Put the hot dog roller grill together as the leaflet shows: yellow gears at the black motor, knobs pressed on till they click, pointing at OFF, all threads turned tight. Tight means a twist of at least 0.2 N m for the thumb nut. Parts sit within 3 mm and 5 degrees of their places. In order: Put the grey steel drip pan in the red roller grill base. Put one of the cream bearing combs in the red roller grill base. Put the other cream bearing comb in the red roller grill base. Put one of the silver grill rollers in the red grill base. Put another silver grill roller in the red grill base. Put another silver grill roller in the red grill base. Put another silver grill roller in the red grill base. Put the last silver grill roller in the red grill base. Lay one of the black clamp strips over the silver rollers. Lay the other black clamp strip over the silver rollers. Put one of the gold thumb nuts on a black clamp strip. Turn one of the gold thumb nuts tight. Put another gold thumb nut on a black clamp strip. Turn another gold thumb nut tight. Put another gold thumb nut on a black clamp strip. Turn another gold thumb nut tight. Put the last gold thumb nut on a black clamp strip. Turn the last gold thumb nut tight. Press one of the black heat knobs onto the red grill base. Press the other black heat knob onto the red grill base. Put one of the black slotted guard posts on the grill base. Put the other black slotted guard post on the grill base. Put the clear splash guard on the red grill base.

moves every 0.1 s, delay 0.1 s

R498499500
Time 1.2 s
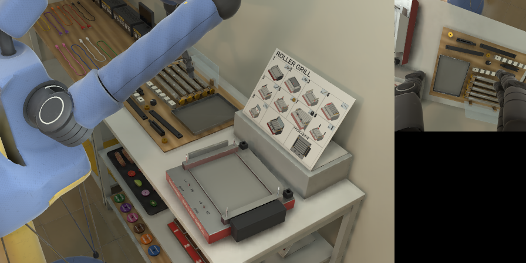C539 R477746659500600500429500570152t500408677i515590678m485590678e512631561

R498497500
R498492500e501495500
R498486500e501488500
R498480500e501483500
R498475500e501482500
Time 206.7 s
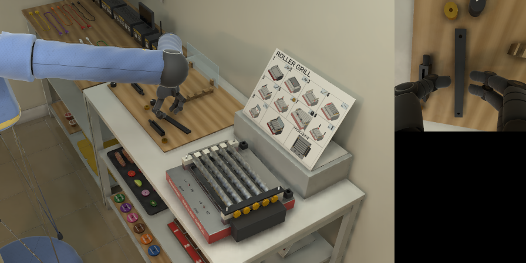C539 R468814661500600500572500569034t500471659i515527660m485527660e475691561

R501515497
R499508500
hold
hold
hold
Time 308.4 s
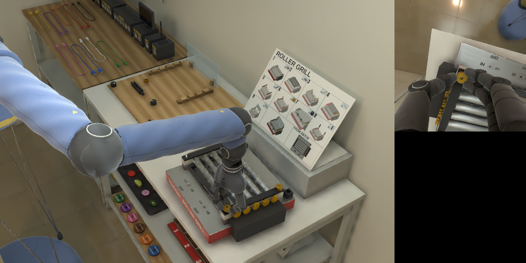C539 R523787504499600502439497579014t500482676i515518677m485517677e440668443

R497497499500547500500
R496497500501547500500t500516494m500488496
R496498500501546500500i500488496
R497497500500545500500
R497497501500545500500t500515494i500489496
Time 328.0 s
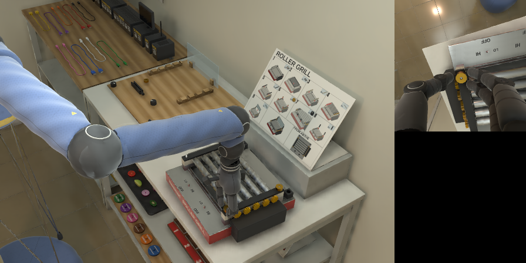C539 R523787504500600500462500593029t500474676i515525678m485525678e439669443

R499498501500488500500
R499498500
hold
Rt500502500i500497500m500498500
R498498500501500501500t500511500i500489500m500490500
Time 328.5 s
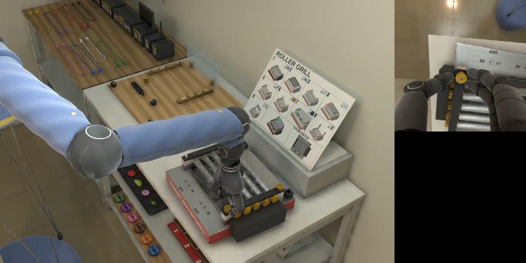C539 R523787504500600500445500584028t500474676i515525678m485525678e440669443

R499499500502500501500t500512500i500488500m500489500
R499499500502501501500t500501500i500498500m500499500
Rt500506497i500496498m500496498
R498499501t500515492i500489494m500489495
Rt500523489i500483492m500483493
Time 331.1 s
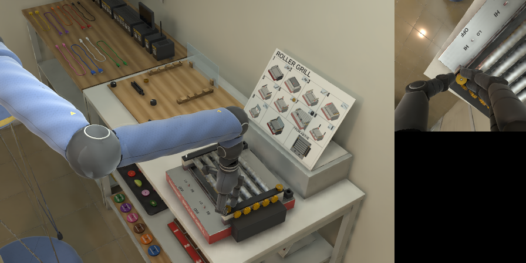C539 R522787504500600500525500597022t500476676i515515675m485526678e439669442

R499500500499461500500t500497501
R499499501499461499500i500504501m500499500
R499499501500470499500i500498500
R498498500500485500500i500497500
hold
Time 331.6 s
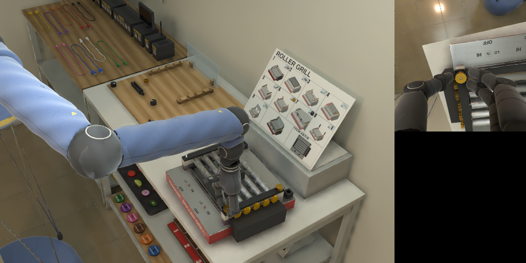C539 R523787504500600500468500595030t500473676i515526678m485525678e440669443

hold
hold
R499499500502501500500t500508500i500492500m500492500
R499499499503501501500t500512500i500489500m500489500
Rt500508500i500493500m500493500
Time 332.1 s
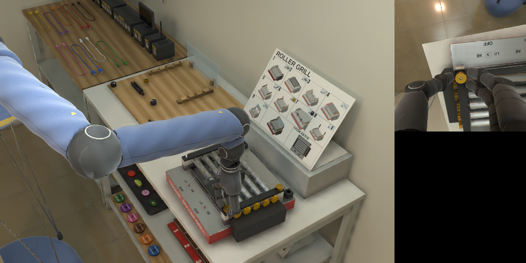C539 R523788504499600502469498595018t500479677i515520678m485520678e439669442

Rt500505498i500497499m500497499
Rt500513493i500492496m500489495
R498499501500502500500t500521489i500485493m500483492
R498498501500509500500t500522489i500485493m500481492
R498498501500518500500t500523489i500486494m500479491
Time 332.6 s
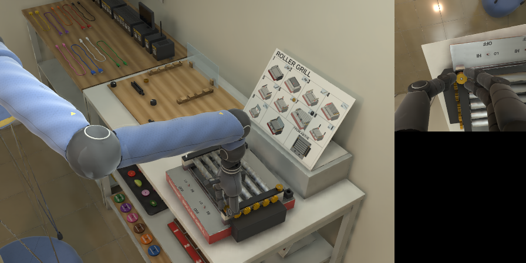C539 R523788504499600503474497597014t500481676i515515676m485520678e439669442

R498498501500531500500i500488495m500477491
R499498501500543500500i500492497m500475490
R499499502499548500500i500497500
R499498502499548500500
R500499502500539499500i500502502m500474490
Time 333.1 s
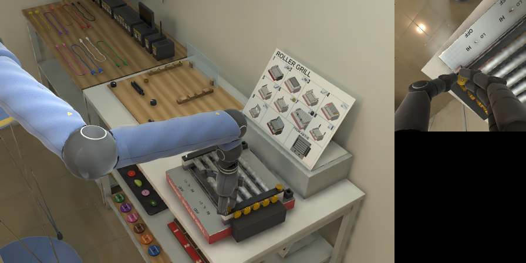C539 R521787504501600502545497589006t500484675i515504672m485521678e438668441

R501499501500521499500t500521491i500505503m500473489
R502499500500507500500i500508504m500472488
R502499500
Rm500470487
Rt500511495i500505502m500483494
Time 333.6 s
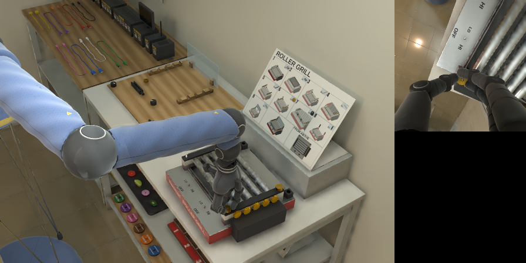C539 R521787504501600502561497580006t500483675i515501671m485523679e438668441

Rt500501500i500501500m500498500
Rt500499500m500501500
Rt500498500i500503501m500503500
Rt500497499i500505501m500504499
Rt500493500i500516504m500507500
Rt500490501i500524507m500507500
Rt500492501i500530508m500506500
Rt500496501i500535510m500503500
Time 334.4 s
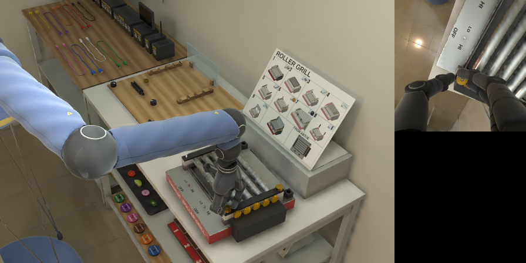C539 R521787504501600502561497579021t500474676i515505670m485529678e438668441

Ri500532507m500497500
R498493501i500508502
R497479501i500493499m500496500
R494470508500498500500i500488499m500498500
R490470521500494500500
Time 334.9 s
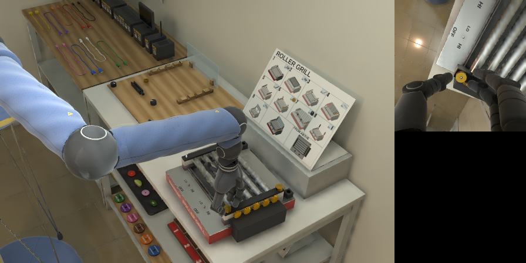C539 R522783505502600502561497579035t500472676i515533679m485527678e437666440

R485477537499490500500
R481485551499486500500e515508515
R478491560499484500500
R477493563500483500500
R476498560500484500500
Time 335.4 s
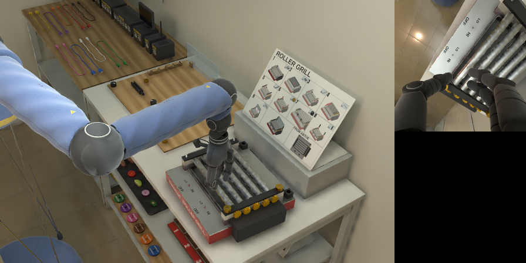C539 R513774529502600502541497591032t500472676i515527678m485527678e444671448

R477499556500485500500
R478500555499485501500e523508530
R477501557499484501500e525503534
R476502563500482500500e527501539
R475504564500483500500e526504541
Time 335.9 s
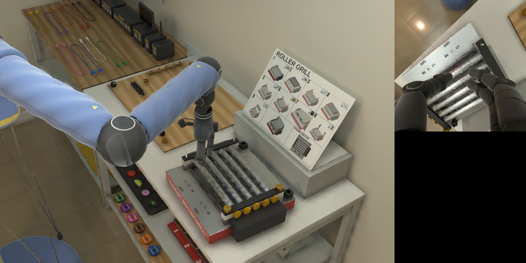C539 R503774556502600502516498599032t500472676i515527678m485526678e454675461

R476504561500484500500e524506542
R476505560500483500500e524505547
R476505560500483500500e522507548
R476505561500483500500e521507552
R476506561500483500500e519507553
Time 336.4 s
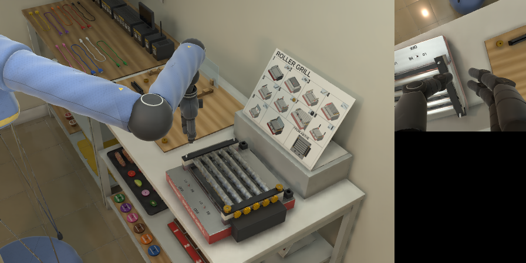C539 R490778590501600501483499599032t500472676i515527678m485526678e467677486

R476506559500484500500e516507552
R476506558500485500500e516493556
R476507559500484500500e516474560
R476506561500483500500e514463566
R476506561501483500500e510462570
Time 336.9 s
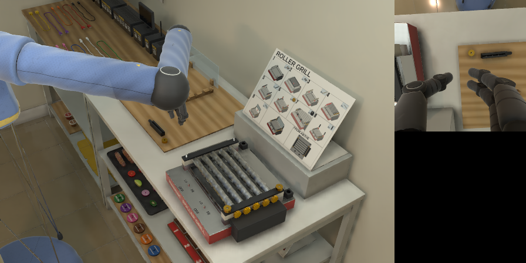C539 R477783625501600500451500587032t500472676i515527678m485526678e478669526

R477507560501484500500e505475568
R476507559501484500500e500493563
R476508559500483500500
R476509560501483500500
R475510560501484500500
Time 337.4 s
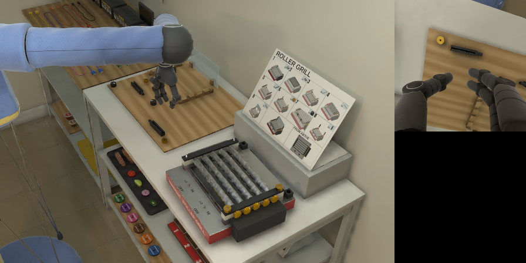C539 R465788658500600500426500568032t500472676i515527678m485526678e477664562

R476508560501484499500e487506562
R476508560500483499500e484504562
R475509560500483499500e480507562
R475510559501484500500e478510559
R477507560501484500500e474505558
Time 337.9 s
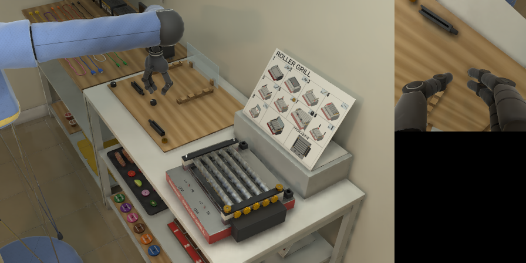C539 R452793691500600499409501542032t500472676i515527678m485526678e467667597

R476511559501483500500
R476510560501483499500
R476511559501484499500
R477510557501485499500
R479509554501485499500e457509553
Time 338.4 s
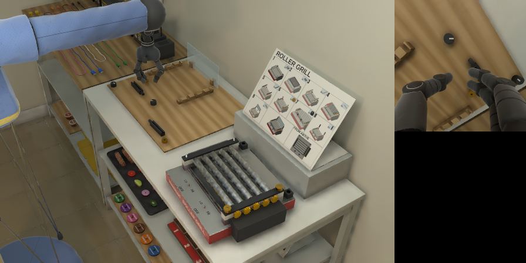C539 R441799720500600499401500514032t500472676i515527678m485526678e452670622

R482507543501488499500e462507543
R487504530501492499500
R494502514501496499500
hold
R500499499501500500500
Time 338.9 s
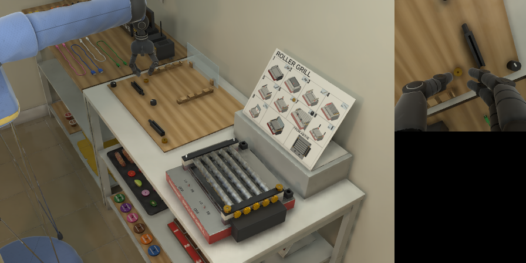C539 R433803741500600499400500495032t500472676i515527678m485526678e436673641

hold
hold
hold
hold
hold
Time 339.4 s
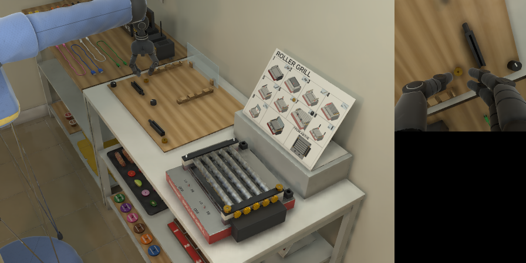C539 R434803741500600500400500495032t500472676i515527678m485526678e436673641

hold
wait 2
R499499499
hold
hold
R498499500
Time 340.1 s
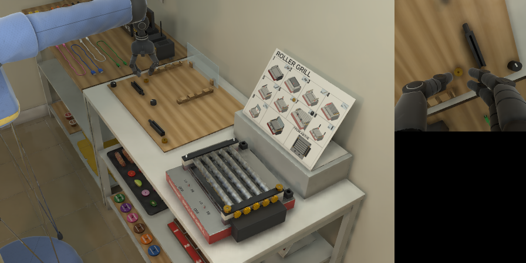C539 R434803740500600500400500495032t500472676i515527678m485526678e436673640

hold
R499501500
R501509501
R502517501
R502518501
R502515501
R501513500
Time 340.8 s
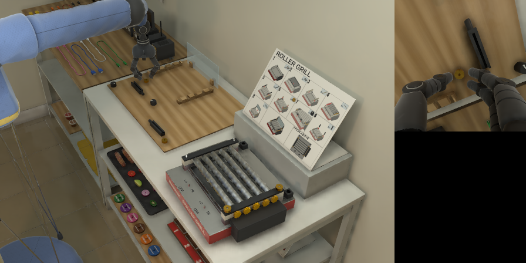C539 R435810741500600500400500495032t500472676i515527678m485526678e434679642

R499511500
R499506500
hold
hold
hold
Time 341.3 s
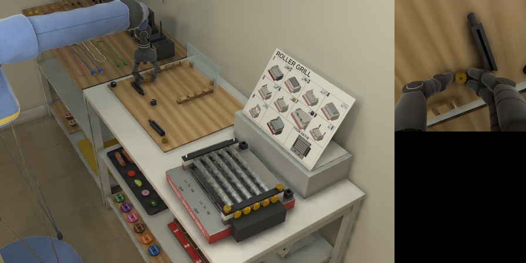C539 R436814741500600500400500495032t500472676i515527678m485526678e433681643

hold
Rt500507501i500491500m500495500
Rt500510501i500489500
Rt500507500i500494500m500494500
Rt500506500i500495500m500494500
Rm500495500
Rt500505499i500496499m500498499
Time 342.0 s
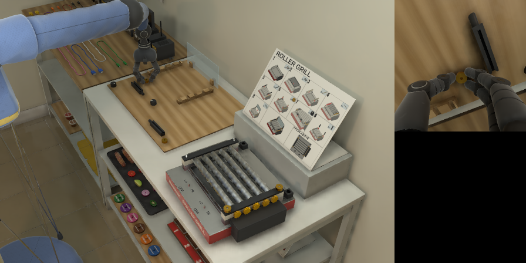C539 R436814741501600500400501495017t500479677i515518679m485520678e433681643

Rt500510496i500493497m500495497
Rt500513494i500491496m500493496
R497493498t500511496i500493497m500494498
R500478495500498500500t500511496i500492497m500493498
R509466485500493500500t500513495i500489496m500491497
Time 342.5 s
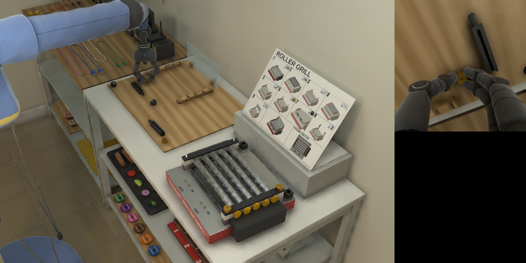C539 R436812741500600500400500495013t500482676i515517678m485518677e435678641

R519463469500486500500t500512495m500491497
R527467456500480501500i500490496
R532472449499477501500t500511496e534467461
R534477446499475501500
R534480446499475500500i500490497m500492498
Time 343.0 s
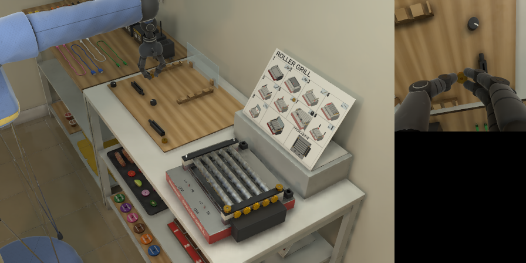C539 R449795721501600501407501463012t500482676i515516678m485518677e454660620

R535483445499475500500t500510496i500491497m500493498
R535485445499474501500e523476456
R535487444499474501500e520475456
R534488445500474500500t500509497e517477457
R534488445500474500500i500492497m500494498e517484453
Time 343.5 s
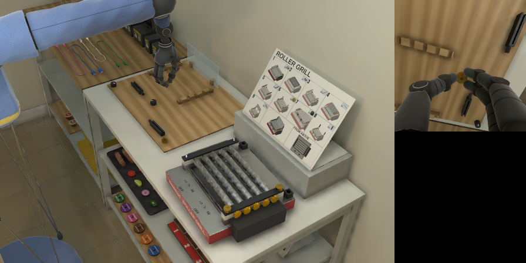C539 R468788691500600500435500424012t500482676i515516678m485518678e467645594

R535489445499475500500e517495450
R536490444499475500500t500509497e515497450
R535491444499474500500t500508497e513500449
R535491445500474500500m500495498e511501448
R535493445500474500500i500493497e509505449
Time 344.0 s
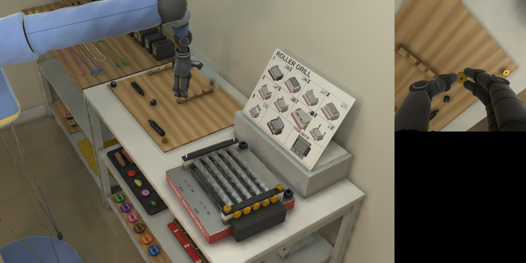C539 R488783661500600500478500402013t500482676i515516678m485518678e476641564

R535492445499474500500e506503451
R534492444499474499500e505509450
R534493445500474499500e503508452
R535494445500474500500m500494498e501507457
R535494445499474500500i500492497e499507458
